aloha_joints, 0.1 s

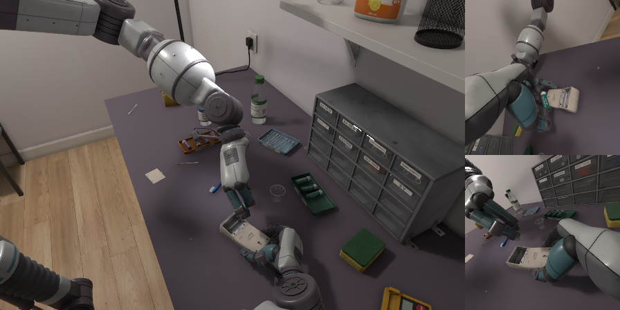R joints 28 29 -28 84 90 -58 -10, 591 -73 16, -39 68 -62, 87 50 0, 37, tips 23 18 153, 23 96 155, 9 56 78. L joints 75 42 -94 99 110 -31 -84, 590 -9 84, 28 -29 -92, 33 92 -19, 24, tips 24 -27 134, 25 -89 135, 9 -55 79. Torso joints 547. Camera 412 -498 703, 21 73 -65, 95 -31 -3
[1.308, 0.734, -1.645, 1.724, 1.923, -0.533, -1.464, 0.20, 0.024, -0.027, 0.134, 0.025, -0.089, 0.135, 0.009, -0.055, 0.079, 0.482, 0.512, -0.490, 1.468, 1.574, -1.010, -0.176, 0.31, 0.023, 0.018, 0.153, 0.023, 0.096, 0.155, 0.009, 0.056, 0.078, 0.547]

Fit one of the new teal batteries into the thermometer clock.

[1.259, 0.691, -1.559, 1.636, 2.069, -0.791, -1.731, 0.07, 0.025, -0.033, 0.132, 0.026, -0.083, 0.133, 0.009, -0.054, 0.079, 0.481, 0.511, -0.492, 1.461, 1.572, -1.010, -0.179, 0.18, 0.024, 0.053, 0.146, 0.027, 0.062, 0.146, 0.009, 0.056, 0.078, 0.547]
